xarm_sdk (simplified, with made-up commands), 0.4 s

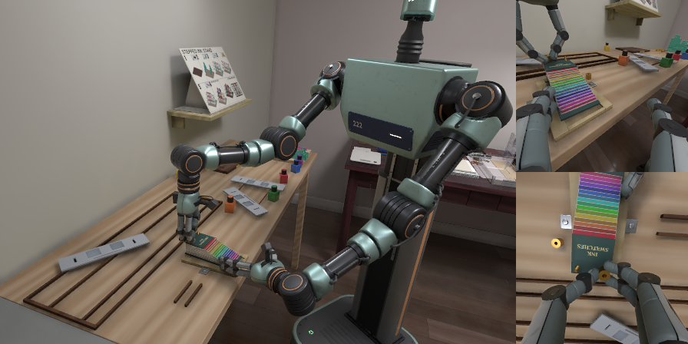R 652 -173 69, 0 0 -100, 73 69 0, 5, tips 0 -11 145, 12 11 146, -12 11 146. L 532 -55 33, -5 -98 -21, -100 5 0, 126, tips 0 75 145, 12 -74 147, -12 -74 146. Base. Camera 957 594 615, -52 -76 -39, -83 55 5
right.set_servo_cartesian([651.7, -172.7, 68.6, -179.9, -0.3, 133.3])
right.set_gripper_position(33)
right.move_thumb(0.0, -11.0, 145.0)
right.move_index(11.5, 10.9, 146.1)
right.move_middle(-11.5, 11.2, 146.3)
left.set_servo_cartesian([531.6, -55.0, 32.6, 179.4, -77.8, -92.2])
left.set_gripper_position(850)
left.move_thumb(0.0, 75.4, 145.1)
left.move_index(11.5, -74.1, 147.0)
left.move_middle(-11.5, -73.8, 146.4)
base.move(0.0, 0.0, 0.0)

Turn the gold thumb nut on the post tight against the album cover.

right.set_servo_cartesian([650.7, -170.6, 68.9, -179.8, -0.3, 82.8])
right.set_gripper_position(0)
right.move_thumb(0.0, -1.0, 140.1)
right.move_index(11.5, 2.3, 142.6)
right.move_middle(-11.5, 2.9, 142.8)
left.set_servo_cartesian([531.5, -55.0, 32.6, 179.3, -77.8, -92.2])
left.move_thumb(0.0, 75.4, 145.5)
left.move_index(11.5, -73.4, 147.2)
left.move_middle(-11.5, -73.7, 146.7)
base.move(-0.1, -0.1, 0.0)
